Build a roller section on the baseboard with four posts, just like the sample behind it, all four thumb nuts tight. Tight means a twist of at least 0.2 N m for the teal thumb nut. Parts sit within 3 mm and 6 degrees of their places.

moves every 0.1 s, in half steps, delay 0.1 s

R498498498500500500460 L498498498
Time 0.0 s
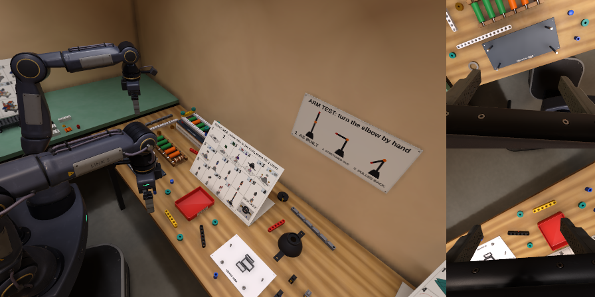C540 R460657372500600500470500595110e405590317 L422645482500600500530500405110e353593446

R511498491500502500460
R530500480500504500460
R555500467500508500500
R575500455500512500460
R583500450500514500460
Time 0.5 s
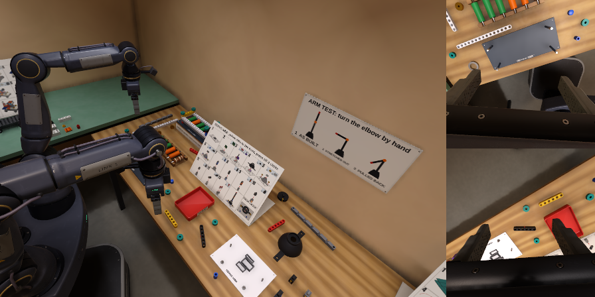C540 R469657367500600500474500597080e408591317 L422645483500600500530500405110e353593446

R588500445500514498460
R584504440500514498472
R576510431500516500500
R559520423500516500500
R540530413500518498500
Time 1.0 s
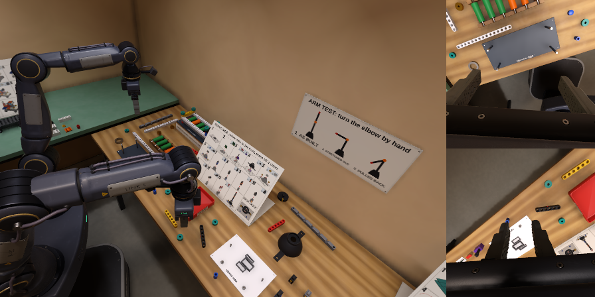C540 R491659351499600500488500599030e419596320 L422645483500600500530500405110e353593446

R517538407500518498500
R496542410500516498500
R481546410500514498500
R475548410500514500500
R474548412500514500500
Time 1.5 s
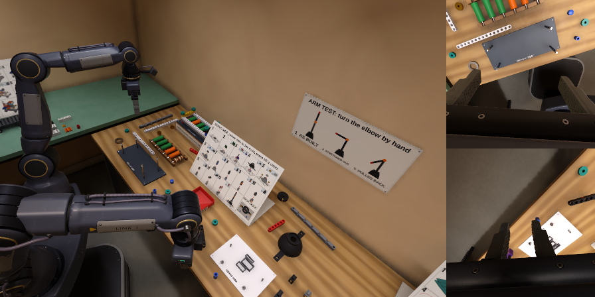C540 R493670326500600500503500600030e418596311 L422645482500600500530500405110e353593446

R472548413500514500500
R470548413500514500500
R471550411500514500500
R472548413500512498500
R472548413500514500500
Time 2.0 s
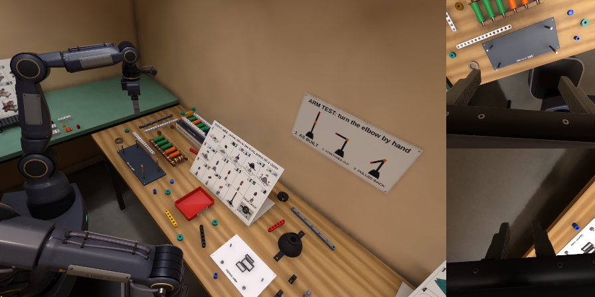C540 R486685302500600500517500599030e414595302 L422645482500600500530500405110e353593446

R472548415500514500500
R472552413500514500500
R472548415500514500500
R473544421500512500500
R479534438498510498500
